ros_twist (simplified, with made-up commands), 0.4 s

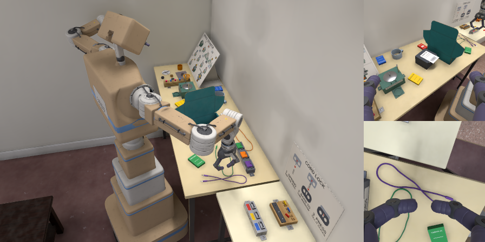R 286 -492 127, 0 0 -100, -99 12 0, 17, tips 0 -17 130, 0 16 130. L 285 419 396, 47 -75 -46, -82 -57 8, 126, tips 0 75 146, 0 -74 147. Base. Camera -325 -1180 1159, 38 68 -63, 86 -50 -3

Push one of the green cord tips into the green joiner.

right_twist: {linear: {x: 0.001, y: 0.004, z: 0.002}, angular: {x: 0.00, y: 0.00, z: 0.00}}
right_gripper: {position: 0.017}
right_thumb: {thumb_x: 0.000, thumb_y: 0.000, thumb_z: 0.000}
right_index: {index_x: 0.000, index_y: 0.000, index_z: 0.000}
left_twist: {linear: {x: 0.001, y: 0.005, z: -0.002}, angular: {x: 0.00, y: 0.00, z: 0.00}}
left_gripper: {position: 0.126}
left_thumb: {thumb_x: 0.000, thumb_y: 0.000, thumb_z: 0.000}
left_index: {index_x: 0.000, index_y: 0.000, index_z: 0.000}
cmd_vel: {linear: {x: 0.135, y: 0.217}, angular: {z: 0.252}}
